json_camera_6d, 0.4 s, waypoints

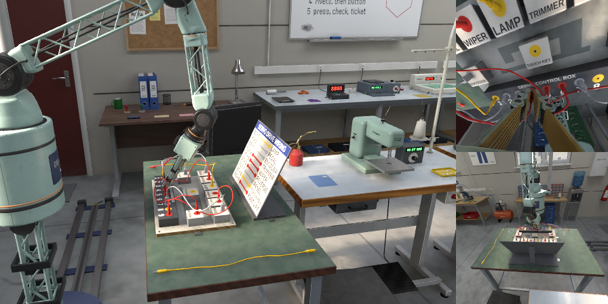R -253 126 1631, -49 78 39, -22 32 -92, 10. Base. Camera 1556, 0 -94 -34
{"arm": {"position": [-0.253, 0.126, 1.631], "rotation": [0.845, 0.535, -0.014, -0.220, 0.323, -0.920], "gripper": 0.010}, "base": [0.000, 0.000, 0.000]}

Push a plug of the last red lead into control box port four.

{"arm": {"position": [-0.253, 0.131, 1.632], "rotation": [0.846, 0.533, -0.015, -0.221, 0.324, -0.920], "gripper": 0.000}, "base": [0.000, 0.000, 0.000]}
